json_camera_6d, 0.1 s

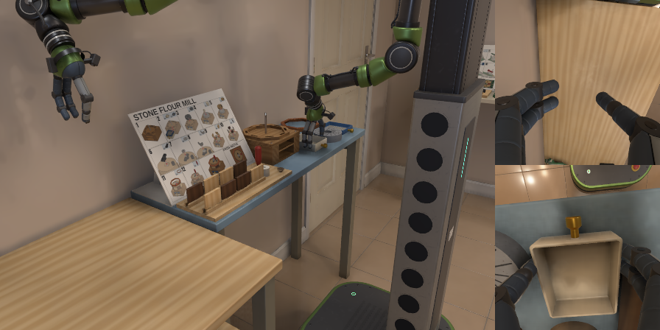R 272 -100 1629, 3 92 38, -61 32 -72, 95, tips 0 -56 145, 12 56 146, -12 56 146. L -394 -118 934, 4 92 38, 79 21 -58, 46, tips 0 32 146, 12 -31 146, -12 -31 146. Base. Camera 1387, -3 -92 -38
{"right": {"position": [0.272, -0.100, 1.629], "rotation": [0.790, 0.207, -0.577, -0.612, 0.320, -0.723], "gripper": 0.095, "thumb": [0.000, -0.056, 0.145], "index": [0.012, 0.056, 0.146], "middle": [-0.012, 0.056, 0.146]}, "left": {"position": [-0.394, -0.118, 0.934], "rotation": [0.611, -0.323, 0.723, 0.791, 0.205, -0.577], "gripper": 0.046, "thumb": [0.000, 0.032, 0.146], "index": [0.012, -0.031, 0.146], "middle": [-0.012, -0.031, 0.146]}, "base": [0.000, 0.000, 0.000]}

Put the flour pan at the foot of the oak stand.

{"right": {"position": [0.276, -0.115, 1.619], "rotation": [0.790, 0.209, -0.576, -0.612, 0.320, -0.723], "gripper": 0.080, "thumb": [0.000, -0.021, 0.142], "index": [0.012, 0.027, 0.145], "middle": [-0.012, 0.027, 0.145]}, "left": {"position": [-0.394, -0.118, 0.934], "rotation": [0.611, -0.323, 0.723, 0.791, 0.206, -0.577], "gripper": 0.046, "thumb": [0.000, 0.032, 0.146], "index": [0.012, -0.031, 0.147], "middle": [-0.012, -0.031, 0.147]}, "base": [0.000, 0.000, 0.000]}
